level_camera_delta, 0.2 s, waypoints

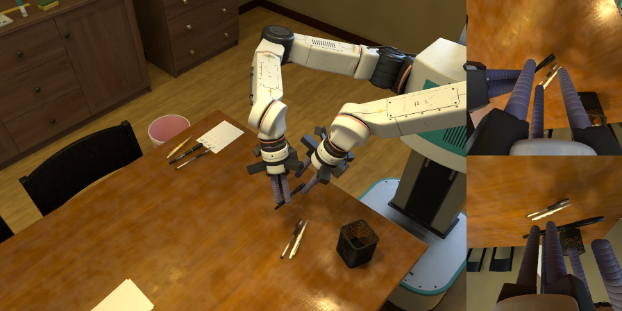R 93 849 673, 16 93 -33, 21 30 93, 14. L 158 825 708, -35 93 12, 90 30 31, 44. Camera 975, -4 71 70, 100 5 0

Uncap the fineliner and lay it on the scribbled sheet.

R500500500500500500497 L493524505
